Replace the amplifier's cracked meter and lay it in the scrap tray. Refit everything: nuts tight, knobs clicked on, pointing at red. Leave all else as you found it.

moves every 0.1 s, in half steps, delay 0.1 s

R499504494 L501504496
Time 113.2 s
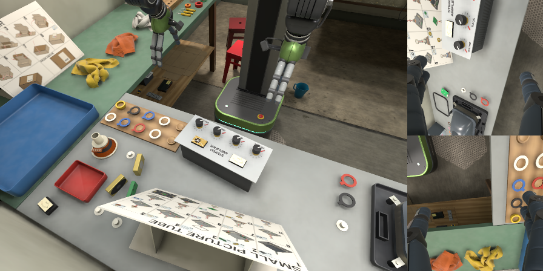C555 R462617430500600500456500410126t500425646i512574647m488574647e488529485 L549610365479588457538548579126t500575645i512426647m488426647e592547451

hold
R499506494
hold
hold
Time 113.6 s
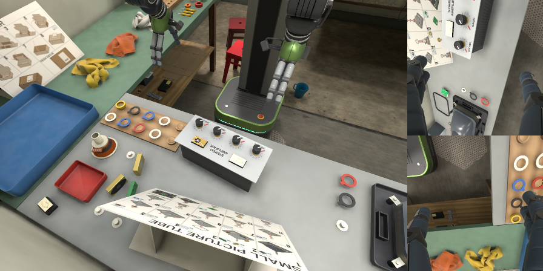C555 R462617430500600500456500410126t500425646i512574647m488574647e488530485 L549610365479588457538548579126t500575645i512426647m488426647e592547451

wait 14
R500498493e495502506 L500500497
R500486493e495488506 L500486497e496486509
R500470493e495472506 L501470496e497472508
R499464494e494466508 L501462496e497464508
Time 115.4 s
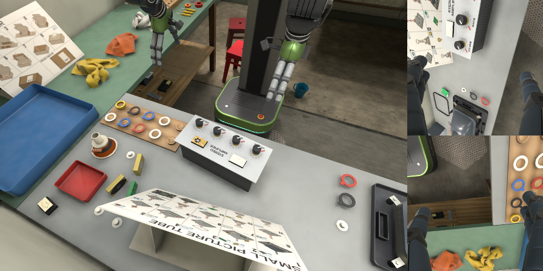C555 R462615430500600500456500410126t500425646i512574647m488574647e488527485 L549609365479588457538548579126t500575645i512426647m488426647e592545451

R499470494e494472508 L502470497e497470508
hold
hold
hold
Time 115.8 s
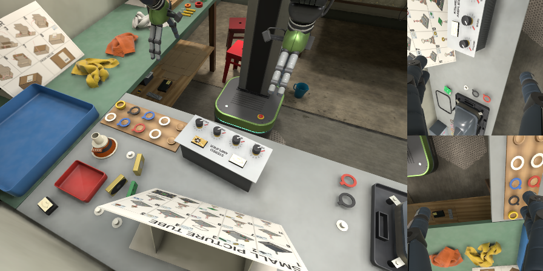C555 R462610430500600500456500410126t500425646i512574647m488574647e488522485 L549603365479588457538548579126t500575645i512426647m488426647e592540451

L499504494
hold
hold
R502524491496516512500t500502500i500498500m500498500 L488512509497516500500t500497500i500503500m500503500
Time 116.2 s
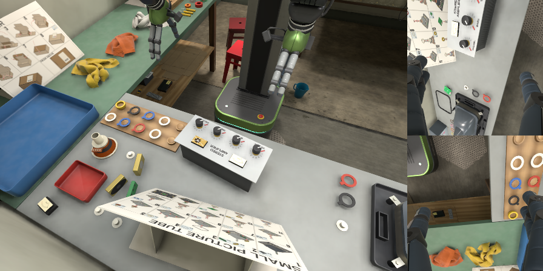C555 R462610430500600500456500410126t500425646i512574647m488574647e488522485 L549604365479588457538548579126t500575645i512426647m488426647e592540451

R504548488489536524500t500511500i500489500m500489500 L473524523493534502500t500489500i500511500m500511500
R510578490481564538500t500512500i500488500m500488500 L454538545488560503500t500488500i500512500m500512500
R518592493474584548500t500511499i500489499m500489499 L442546561484580505500t500489500i500511500m500511500
R530594510470604547500t500510499i500490499m500490499 L440554580480594503500t500489500i500511500m500511500
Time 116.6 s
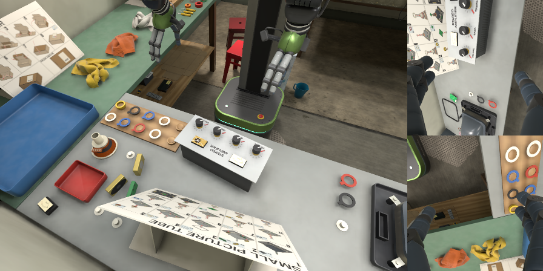C555 R462618429485599495438486423109t500436646i512562647m488562647e494535492 L544607370469585458554552566109t500564646i512438647m488438647e593546457

R545584526467614541500t500511500i500489500m500489500 L444556593480602500500t500489500i500511500m500511500
R564570548465622527500t500512500i500488500m500488500 L454556603480604497500t500489500i500511500m500511500
R581558562466624515500t500512498i500488497m500488497 L464554608480604493500t500489499i500511498m500511498
R595546573467622501500t500512494i500488493m500488493 L478554613480604490500t500489495i500511494m500511494
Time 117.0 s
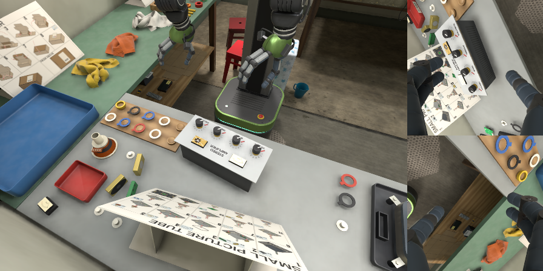C555 R469631434459591497411460480082t500450645i512549646m488549646e505553511 L534616386448581474580557519083t500551646i512451647m488451647e595554470

R603536579471618489500t500513487i500487486m500487486 L491552613481604486500t500488490i500512489m500512489
R610522580472610477500t500510494i500495499m500495499 L504550615479606482500t500489488i500509490m500509490
R613512576474604471500t500514496i500491498m500491498 L518548613480606477500t500491498i500506499m500506499
R613498569477596463500t500503494i500497494m500497494 L534546612477608473500t500499497i500501497m500501497
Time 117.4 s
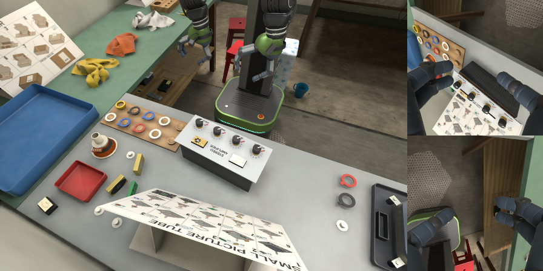C555 R487636448467594508418468548054t500465636i512536639m488536639e514563534 L532624407447584497579549462053t500536635i512465636m488465636e601561484

R609488561480586460500t500508497i500492496m500492496 L547544607475610469500t500497499i500503499m500503499
R591484548485568464500t500496497i500503497m500503497 L559538599473610465500t500485493i500511496m500511496
R569488534489548472500t500501498i500499499m500499499 L567534587473608463500t500499497i500500499m500500499
R540494517493528482500t500511494i500492496m500492496 L572524574473604460500t500493496i500506497m500506497
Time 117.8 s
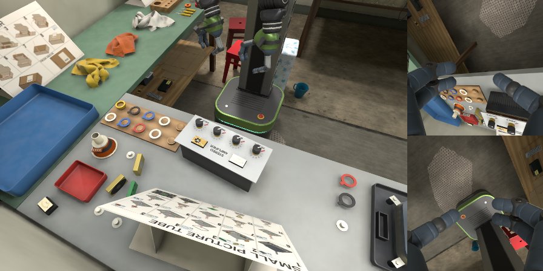C555 R504634458492599506446490584044t500470632i512531634m488531634e519566552 L541630426467594513545527415038t500526632i512472635m488472635e609565498

Rt500500499i500500499m500500499 L571518558474596461500t500507498i500497496m500497496
Rt500494500i500504498m500504498 L560510540478578466500i500497497m500497497
Rt500491501 L547508527482556474500
Ri500503499m500503499 L528506513489532484500
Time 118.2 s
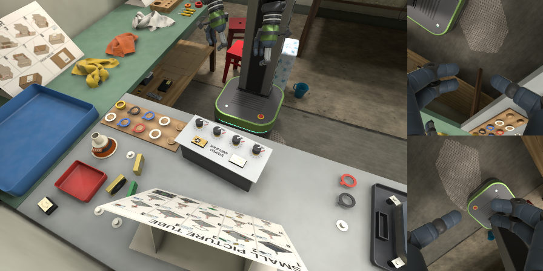C555 R508633460498600504453495588043t500470630i512530631m488530631e520566554 L552633436495600508498508400045t500531630i512470631m488470631e618566508

hold
hold
hold
hold
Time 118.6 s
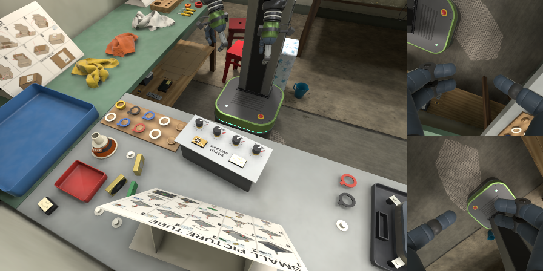C555 R508633460498600505453495588048t500467630i512532631m488532631e520566554 L555633437500600505488505401048t500533630i512468631m488468631e619567509

hold
R502504497 L502504497
R504506495 L504506495
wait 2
R501504496
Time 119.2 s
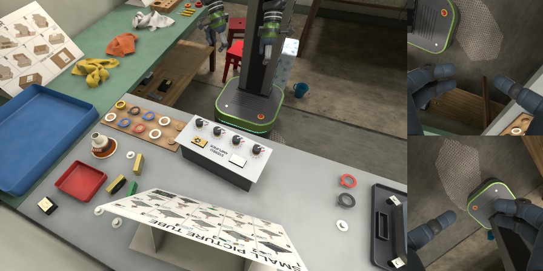C555 R508633460498600505453495588048t500467630i512532631m488532631e520566554 L555633437500600505489505401048t500533630i512468631m488468631e619567509

L500504497
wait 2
B503501499
B510504498
B519508497
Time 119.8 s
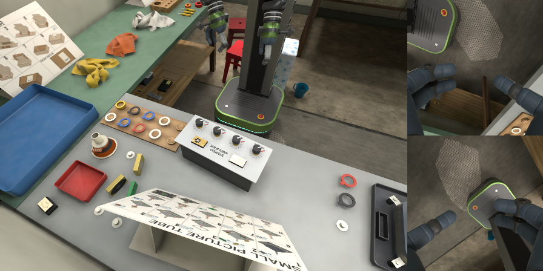C555 R508633459498600504453495588048t500467630i512532631m488532631e519566552 L555633436500600505488505401048t500533630i512468631m488468631e619567507

R502506491502500501500 B527513496
R501506488 B535516494
B542519493
B549521492
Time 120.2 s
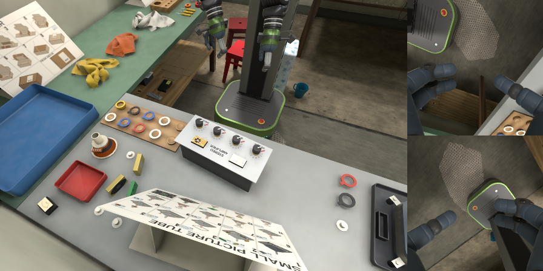C555 R506633444497600505455495589048t500467630i512532631m488532631e519566538 L553633421500600505487505401048t500533630i512468631m488468631e617567492

B554524491
B558526490
B561527489
B563528489
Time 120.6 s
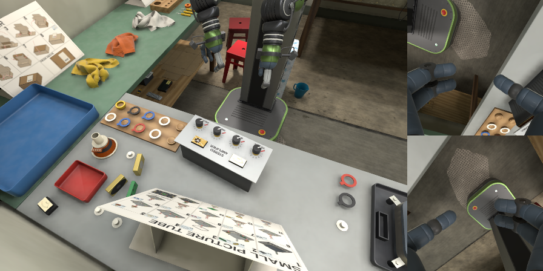C555 R502633422498600505458494590048t500467630i512532631m488532631e517566515 L548633397500600505484505401048t500533630i512468631m488468631e614567466

B566530491
B566529489
B563527489
B559526489
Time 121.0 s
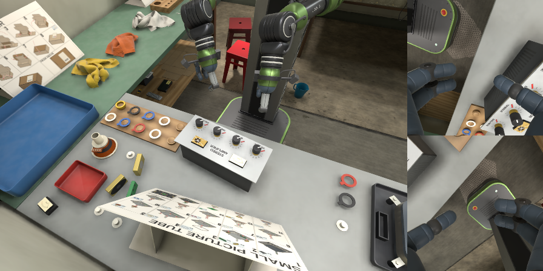C555 R496634394498600505460494592048t500467630i512532631m488532631e515566487 L541634368501600505481505402048t500533630i512468631m488468631e611567435

B555525490
B549523491
B543519493
B537516494
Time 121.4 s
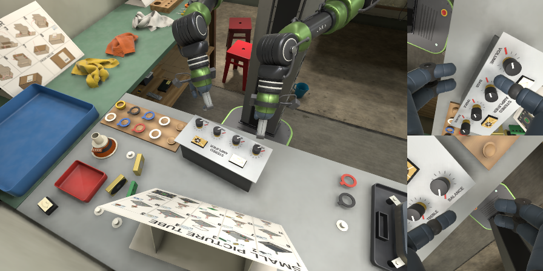C555 R492633374498600505462494592048t500467630i512532631m488532631e513566467 L537633347501600505479505402048t500533630i512468631m488468631e608567413

B531514494
B523511495
B513505498
hold
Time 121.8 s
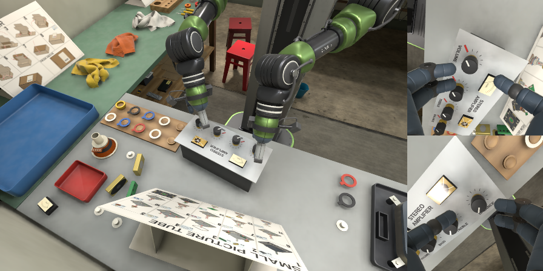C555 R490634360498600507463493593048t500467630i512532631m488532631e513567459 L534635332501600506477506403048t500533630i512468631m488468631e607567402

R496494529
hold
hold
hold
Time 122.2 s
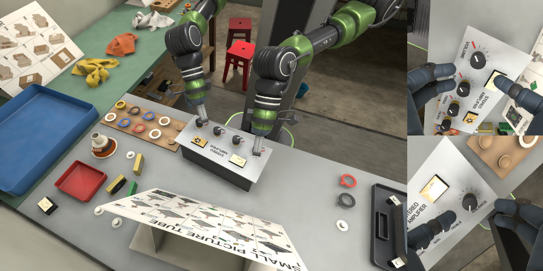C555 R489633366498600505464495593048t500467630i512532631m488532631e513567462 L533633338501600504477504403048t500533630i512468631m488468631e607566403

hold
hold
hold
hold
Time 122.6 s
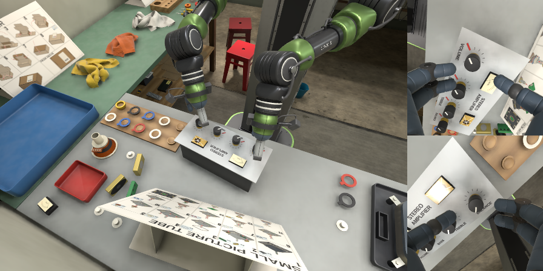C555 R490634362498600506464494593048t500467630i512532631m488532631e513567460 L534634335501600506477506403048t500533630i512468631m488468631e607567402

hold
hold
hold
hold
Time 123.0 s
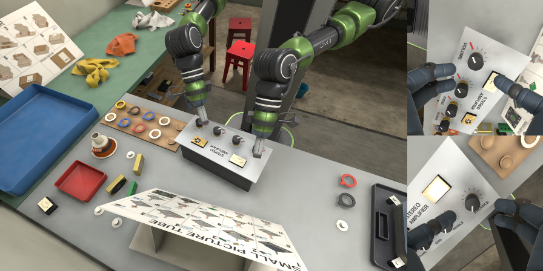C555 R490633364498600505464494593048t500467630i512532631m488532631e513567461 L534634336501600505477505403048t500533630i512468631m488468631e607567402

R497502500 L496502499 B499500500
R491500498 L492500497 B496501501
R486500495 L485500494 B492501502
R482500491500502500500 L481498488 B489501503
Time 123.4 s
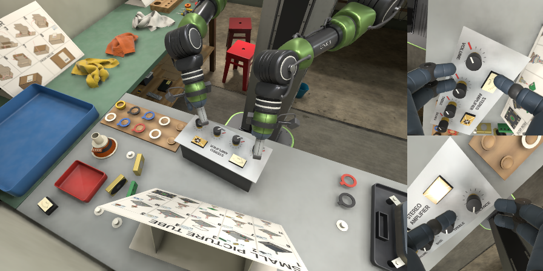C555 R490634363498600505463494593048t500467630i512532631m488532631e513567461 L534634335501600505478505403048t500533630i512468631m488468631e607567403

R480500487 L478500486500502500500 B487501503
R476500485 L476500485 B487502503
R479502484 L478502483 B489501502
R484504491 L484502488 B493500502
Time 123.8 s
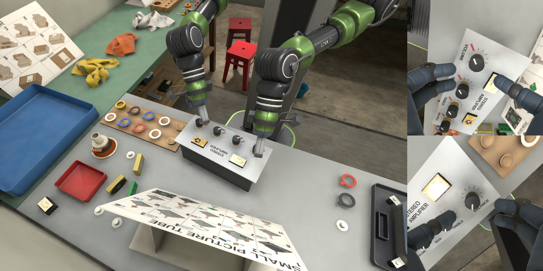C555 R491633364498600506463494593048t500467630i512532631m488532631e515566460 L535633336501600505478505403048t500533630i512468631m488468631e607566404

hold
hold
R497502500
hold
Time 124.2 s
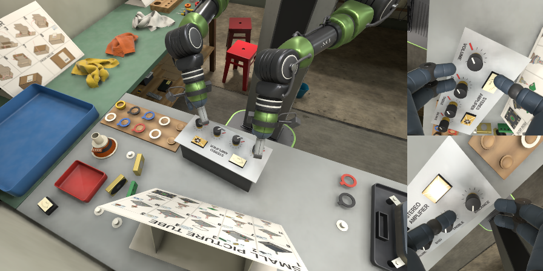C555 R490634364498600506463494593048t500467630i512532631m488532631e515566459 L534634336501600505478506403048t500533630i512468631m488468631e606566403

hold
hold
hold
hold
